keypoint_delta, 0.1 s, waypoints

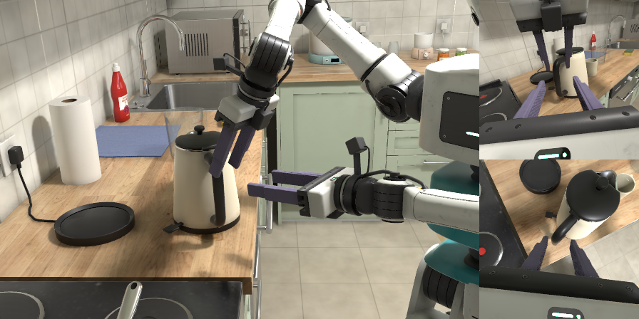R -45 390 974, -36 90 24, 61 3 79, 51. L 34 403 907, -75 14 64, 65 0 76, 64. Camera 572, -2 36 93, 100 4 0

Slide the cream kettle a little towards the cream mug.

R495545501492495489473493501 L499500501501500499501500499
